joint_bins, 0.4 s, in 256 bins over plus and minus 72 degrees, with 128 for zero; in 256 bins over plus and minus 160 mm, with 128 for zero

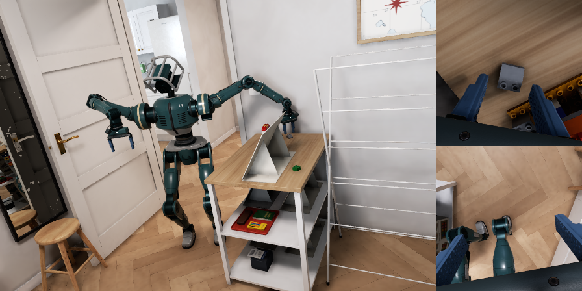R joints -35 132 43 111 -59 78 -135, 409 -255 997, 0 0 -100, 0 -100 0, 110. L joints 38 119 -116 65 -20 50 115, -50 752 806, -1 0 -100, 42 -91 0, 52. Torso joints 314. Base. Camera 2115 516 1531, -94 -12 -33, -7 98 -17

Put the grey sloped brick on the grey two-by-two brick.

128 128 128 128 128 128 128 255 132 124 122 126 130 124 127 121 128 128 128 128
